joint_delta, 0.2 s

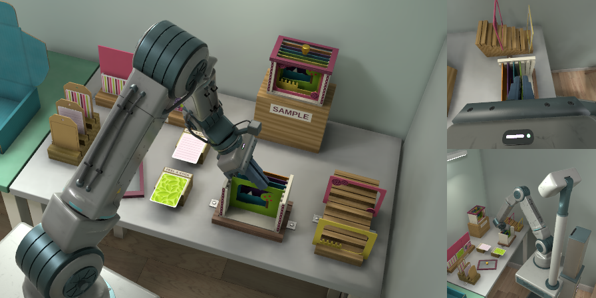R joints 17 35 19 118 101 -53 140, 532 -163 134, 13 -66 -74, -98 -21 2, 6. Torso joints 544. Camera -337 -466 1158, 64 30 -71, 48 -87 7

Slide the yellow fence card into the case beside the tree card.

R526478496490512512451507
